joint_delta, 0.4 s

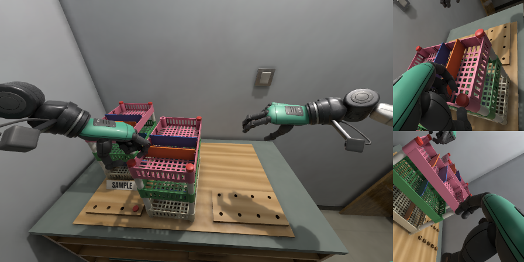R joints 41 94 -35 118 143 -43 -78, 433 -245 1196, 45 30 -84, 17 90 41, 70, tips 15 4 124, 23 89 125, 6 89 125, -10 41 66, -21 39 59. L joints 80 74 -62 129 105 -65 -8, 360 137 1181, 0 -7 -100, -44 90 -6, 18, tips 17 -24 106, 18 -70 108, 6 -44 72, -10 -40 62, -21 -39 57. Torso joints 365. Base. Camera 101 -9 1442, 83 -9 -56, -10 -99 0

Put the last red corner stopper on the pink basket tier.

R500500500500499500501501t500500500i500500500r500500500l500500500 L491557514473507483484501t500500500i499500500m500500502r500500503l500500503 B500500500
